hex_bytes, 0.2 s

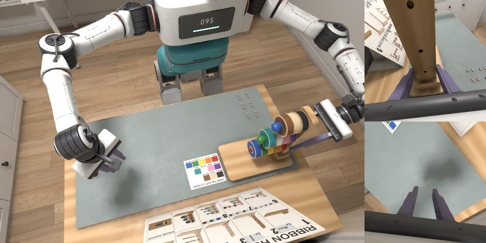R -223 688 223, 7 99 14, -58 15 -80, 40. L 363 679 303, -79 57 -21, -25 0 97, 60. Base. Camera 799, -1 88 48, 100 1 0

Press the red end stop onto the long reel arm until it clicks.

6069DC8A776162C940A9C8038007FA8008008009CA800800800
